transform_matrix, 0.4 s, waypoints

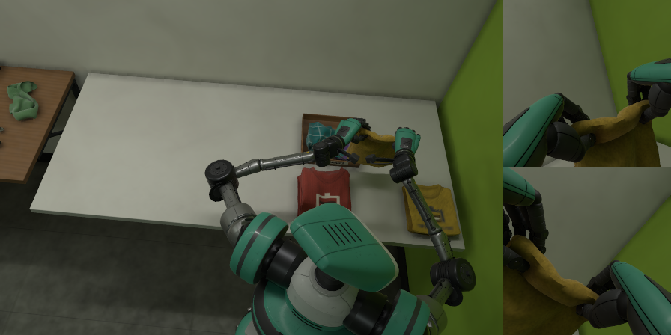R 674 33 1090, 60 13 -79, 75 25 61, 3, tips 16 36 125, 22 54 127, 2 54 126, -13 48 123, -28 49 109. L 634 137 1091, 65 -40 -65, -74 -16 -65, 2, tips 16 -41 122, 19 -59 125, 5 -58 125, -12 -53 121, -27 -54 109. Base. Camera -400 -33 2262, 49 29 -82, 54 -84 2
right matrix: -0.279 0.750 0.599 0.674 0.959 0.250 0.134 0.033 -0.049 0.612 -0.789 1.090; gripper: 0.003; thumb: 0.016 0.036 0.125; index: 0.022 0.054 0.127; middle: 0.002 0.054 0.126; ring: -0.013 0.048 0.123; little: -0.028 0.049 0.109
left matrix: -0.152 -0.744 0.651 0.634 -0.904 -0.161 -0.396 0.137 0.399 -0.648 -0.648 1.091; gripper: 0.002; thumb: 0.016 -0.041 0.122; index: 0.019 -0.059 0.125; middle: 0.005 -0.058 0.125; ring: -0.012 -0.053 0.121; little: -0.027 -0.054 0.109
base: 0.000 0.000 0.000

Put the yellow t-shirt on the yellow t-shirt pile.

right matrix: -0.397 0.712 0.579 0.741 0.917 0.335 0.217 -0.107 -0.039 0.617 -0.786 1.079; gripper: 0.000; thumb: 0.021 0.079 0.102; index: 0.018 0.028 0.114; middle: 0.005 0.040 0.119; ring: -0.012 0.047 0.122; little: -0.028 0.050 0.109
left matrix: -0.037 -0.722 0.691 0.689 -0.915 -0.253 -0.314 -0.008 0.401 -0.644 -0.651 1.080; gripper: 0.000; thumb: 0.021 -0.075 0.104; index: 0.020 -0.037 0.116; middle: 0.005 -0.046 0.120; ring: -0.012 -0.050 0.119
